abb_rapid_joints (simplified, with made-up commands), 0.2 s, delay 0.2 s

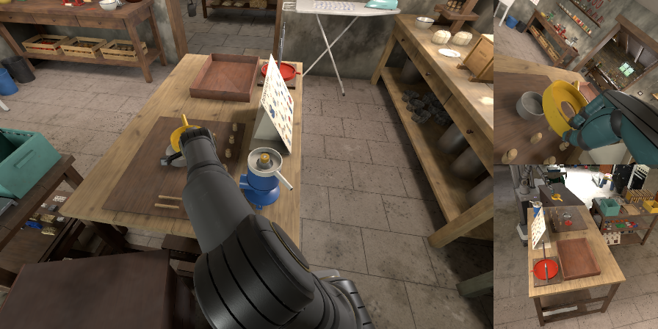R joints -96 29 -73 108 25 14 10, 508 259 262, 24 9 -97, 96 12 25, 0, tips 12 32 105, 17 42 105, 3 46 105. Torso joints 571. Base. Head -6 49. Camera 17 152 740, 66 -7 -75, -10 -99 0
MoveAbsJ [-96.1,28.9,-72.8,108.1,25.4,14.4,10.2], v10, fine, tool0;
g_MoveTo 0.0;
Set_thumb [12.4,31.9,104.7];
Set_index [17.4,41.9,105.3];
Set_middle [3.4,46.2,105.1];
Set_torso [570.9];
Set_base [0.0,0.0,0.0];
Set_head [-5.8,48.8];

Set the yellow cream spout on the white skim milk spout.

MoveAbsJ [-108.6,54.5,-89.3,115.6,30.4,16.9,31.4], v600, fine, tool0;
Set_thumb [15.0,43.7,100.7];
Set_index [17.2,39.0,103.5];
Set_middle [3.7,43.2,103.3];
Set_base [0.0,0.1,0.0];
